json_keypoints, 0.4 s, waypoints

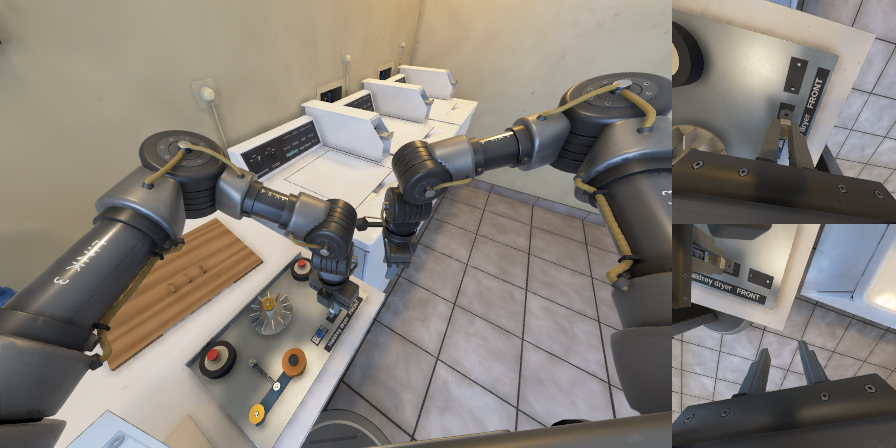R 462 -175 129, 0 0 -100, 99 -13 0, 39. L 405 -26 53, -1 0 -100, -63 -78 0, 13. Base. Camera 133 -7 612, 72 -6 -69, -9 -100 0
{"right": {"points": [461.4, -175.3, 248.8, 432.3, -170.9, 128.8, 490.9, -178.7, 128.8]}, "left": {"points": [406.5, -26.6, 173.0, 394.8, -39.0, 53.1, 415.5, -13.4, 53.0]}, "base": [0.0, 0.0, 0.000]}

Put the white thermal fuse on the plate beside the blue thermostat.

{"right": {"points": [461.0, -175.4, 248.9, 431.9, -171.0, 128.9, 490.5, -178.8, 128.9]}, "left": {"points": [405.9, -27.8, 152.1, 397.4, -35.3, 32.1, 412.1, -17.3, 32.1]}, "base": [-0.3, 0.0, 0.000]}
